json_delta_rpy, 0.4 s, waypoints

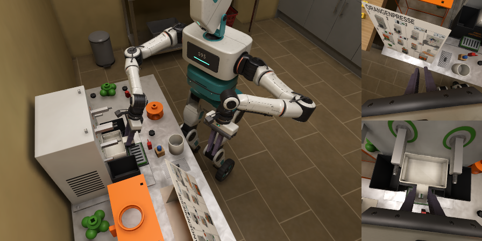R 615 -77 172, 31 -14 -94, -43 -90 -1, 36. L 459 329 316, 26 1 -97, 1 -100 -1, 17. Base. Camera 987 642 1190, -48 -45 -75, -68 73 0

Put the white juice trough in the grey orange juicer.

{"right": {"position": {"x": 0.6, "y": 0.6, "z": -1.3}, "rotation": {"roll": -0.2, "pitch": 0.3, "yaw": -0.1}, "grip": 0.39}, "left": {"position": {"x": 0.0, "y": -0.5, "z": 0.2}}, "base": {"forward": 0.0, "left": -0.1, "turn_left": 0.0}}
